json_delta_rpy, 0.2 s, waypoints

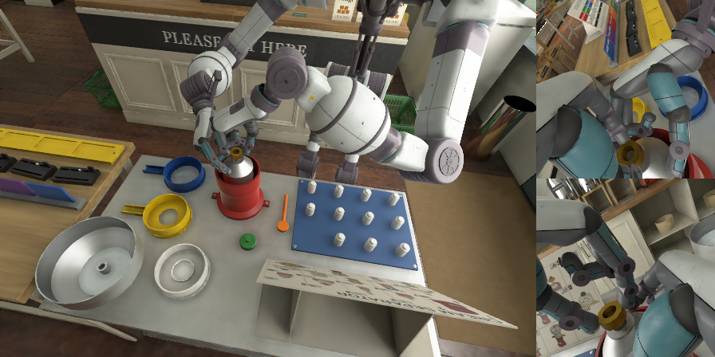R 573 -235 185, 11 86 -50, 99 -13 0, 47, tips 22 12 153, 21 104 155, 9 54 93. L 579 -227 226, 0 1 -100, -49 87 0, 16, tips 22 -32 153, 23 -81 155, 9 -55 79. Camera 1017 26 712, -60 -22 -77, -37 93 3

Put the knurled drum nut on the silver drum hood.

{"right": {"position": {"x": -0.3, "y": -0.1, "z": 0.2}, "grip": 0.39, "thumb": {"thumb_x": 0.0, "thumb_y": 0.4, "thumb_z": 0.2}, "index": {"index_x": 0.1, "index_y": 0.2, "index_z": 0.3}, "middle": {"middle_x": -0.3, "middle_y": 0.3, "middle_z": -0.2}}, "left": {"position": {"x": 0.4, "y": 0.4, "z": -5.7}, "rotation": {"roll": -0.6, "pitch": -0.1, "yaw": -0.4}, "grip": 0.01, "thumb": {"thumb_x": 1.3, "thumb_y": -8.8, "thumb_z": -1.9}, "index": {"index_x": 1.2, "index_y": 8.5, "index_z": -1.9}, "middle": {"middle_x": 0.0, "middle_y": 0.0, "middle_z": -0.1}}}
